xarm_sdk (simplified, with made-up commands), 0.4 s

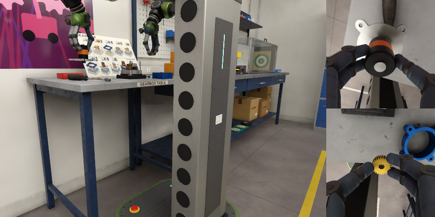R 298 -117 996, 0 1 -100, 17 -99 -1, 17, tips 0 -18 145, 12 17 147, -12 16 147. L 375 225 997, 0 0 -100, 28 -96 0, 33, tips 0 26 145, 12 -23 146, -12 -24 146. Base. Camera -521 670 918, 67 -72 -20, -73 -68 1
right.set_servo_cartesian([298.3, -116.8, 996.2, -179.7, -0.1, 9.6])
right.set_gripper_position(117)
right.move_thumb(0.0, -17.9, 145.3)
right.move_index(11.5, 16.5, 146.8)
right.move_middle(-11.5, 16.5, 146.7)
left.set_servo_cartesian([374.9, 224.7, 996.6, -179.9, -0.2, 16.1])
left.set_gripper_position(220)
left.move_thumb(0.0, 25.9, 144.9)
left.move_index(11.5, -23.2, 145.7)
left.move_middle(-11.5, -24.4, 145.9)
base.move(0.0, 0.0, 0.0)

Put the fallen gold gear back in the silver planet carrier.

right.set_servo_cartesian([326.7, -112.0, 994.2, -179.7, 0.0, 14.4])
right.set_gripper_position(18)
right.move_thumb(0.0, -11.7, 143.0)
right.move_index(11.5, 10.9, 144.7)
right.move_middle(-11.5, 9.7, 144.6)
left.set_servo_cartesian([375.0, 224.7, 998.0, -179.9, -0.2, 16.1])
left.set_gripper_position(121)
left.move_thumb(0.0, -1.6, 134.7)
left.move_index(11.5, 0.3, 135.9)
left.move_middle(-11.5, -0.7, 137.0)
